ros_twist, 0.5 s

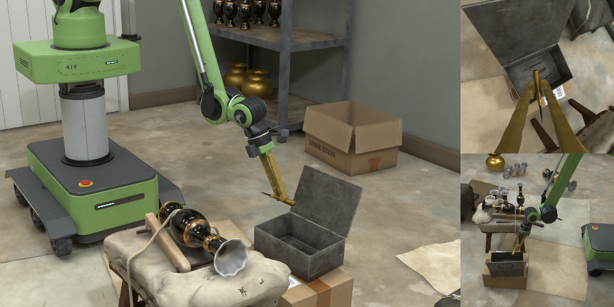R 825 282 337, 35 21 -91, 93 -14 33, 10. Camera 1983 -653 1026, -78 51 -36, 55 84 1

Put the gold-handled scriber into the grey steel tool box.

twist: {linear: {x: -0.013, y: 0.043, z: -0.163}, angular: {x: -0.39, y: 0.04, z: 0.34}}
gripper: {position: 0.000}
